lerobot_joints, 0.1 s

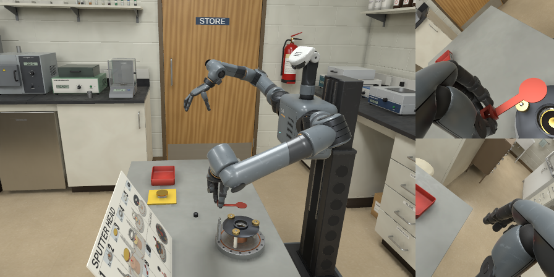R joints 72 101 -50 111 -88 71 -147, 521 -272 290, 0 -1 -100, 100 0 0, 96, tips 17 -13 122, 29 106 123, 6 107 125, -18 107 121. L joints 83 96 -105 73 -30 82 69, 496 437 148, 1 0 -100, -1 100 0, 15, tips 16 -30 123, 25 -62 125, 6 -62 124, -13 -42 57. Torso joints 557. Base. Camera 637 1342 681, -10 -94 -33, -99 10 2
{"right_j1.pos": 72.3, "right_j2.pos": 100.8, "right_j3.pos": -50.5, "right_j4.pos": 110.6, "right_j5.pos": -88.3, "right_j6.pos": 71.1, "right_j7.pos": -147.1, "right_grip.pos": 100, "right_thumb_x.pos": 16.8, "right_thumb_y.pos": -12.7, "right_thumb_z.pos": 121.9, "right_index_x.pos": 29.1, "right_index_y.pos": 106.0, "right_index_z.pos": 123.5, "right_middle_x.pos": 5.6, "right_middle_y.pos": 107.0, "right_middle_z.pos": 124.6, "right_ring_x.pos": -18.0, "right_ring_y.pos": 106.8, "right_ring_z.pos": 121.1, "left_j1.pos": 83.3, "left_j2.pos": 96.0, "left_j3.pos": -104.9, "left_j4.pos": 73.2, "left_j5.pos": -30.4, "left_j6.pos": 81.9, "left_j7.pos": 69.3, "left_grip.pos": 16, "left_thumb_x.pos": 16.4, "left_thumb_y.pos": -30.1, "left_thumb_z.pos": 123.0, "left_index_x.pos": 24.8, "left_index_y.pos": -61.5, "left_index_z.pos": 124.5, "left_middle_x.pos": 5.6, "left_middle_y.pos": -61.5, "left_middle_z.pos": 124.1, "left_ring_x.pos": -13.5, "left_ring_y.pos": -41.9, "left_ring_z.pos": 57.1, "t1.pos": 557.0, "forward.pos": 0.0, "left.pos": 0.0, "turn_left.pos": 0.0}

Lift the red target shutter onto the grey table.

{"right_j1.pos": 72.3, "right_j2.pos": 100.8, "right_j3.pos": -50.5, "right_j4.pos": 110.5, "right_j5.pos": -88.4, "right_j6.pos": 71.1, "right_j7.pos": -147.1, "right_grip.pos": 100, "right_thumb_x.pos": 16.8, "right_thumb_y.pos": -12.7, "right_thumb_z.pos": 121.9, "right_index_x.pos": 29.1, "right_index_y.pos": 105.9, "right_index_z.pos": 123.5, "right_middle_x.pos": 5.6, "right_middle_y.pos": 107.0, "right_middle_z.pos": 124.6, "right_ring_x.pos": -18.0, "right_ring_y.pos": 106.8, "right_ring_z.pos": 121.1, "left_j1.pos": 83.3, "left_j2.pos": 97.6, "left_j3.pos": -103.4, "left_j4.pos": 84.0, "left_j5.pos": -32.1, "left_j6.pos": 74.9, "left_j7.pos": 75.4, "left_grip.pos": 0, "left_thumb_x.pos": 17.8, "left_thumb_y.pos": -43.3, "left_thumb_z.pos": 119.3, "left_index_x.pos": 24.0, "left_index_y.pos": -54.1, "left_index_z.pos": 122.1, "left_middle_x.pos": 5.6, "left_middle_y.pos": -55.2, "left_middle_z.pos": 121.7, "left_ring_x.pos": -13.2, "left_ring_y.pos": -41.1, "left_ring_z.pos": 57.5, "t1.pos": 557.0, "forward.pos": 0.0, "left.pos": 0.0, "turn_left.pos": 0.0}
